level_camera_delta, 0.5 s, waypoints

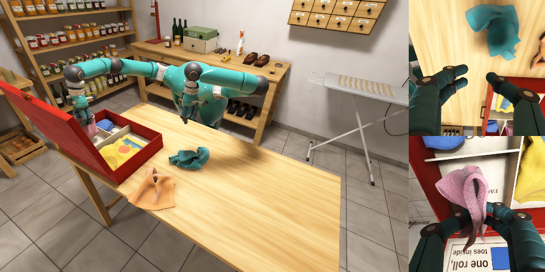R -564 567 767, -11 99 -13, 84 2 -54, 9, tips 0 -14 145, 12 12 145, -12 12 145. L -49 516 761, -8 100 5, -50 0 -86, 28, tips 0 23 145, 12 -22 147, -12 -22 146. Base. Camera 714, 3 63 78, 100 -5 0

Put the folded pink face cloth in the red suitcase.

R476499513507503509491t500513495i500493498m500492498 L500500500500500500501t500500500i500500500m500500500
